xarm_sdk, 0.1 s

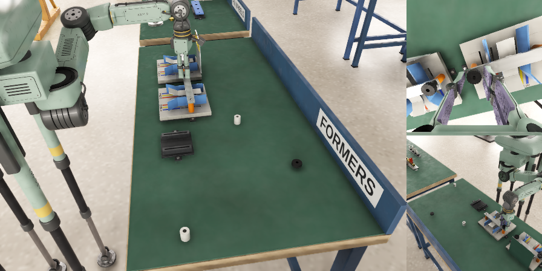R 633 305 99, 1 0 -100, -38 -92 0, 38. Base. Camera 478 -838 687, 14 77 -63, 98 -21 -4
arm.set_servo_cartesian([632.8, 304.7, 98.7, -179.9, -0.3, -22.6])
arm.set_gripper_position(267)
base.move(0.0, 0.0, 0.0)

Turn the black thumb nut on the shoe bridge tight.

arm.set_gripper_position(169)
base.move(0.0, -0.2, 0.0)
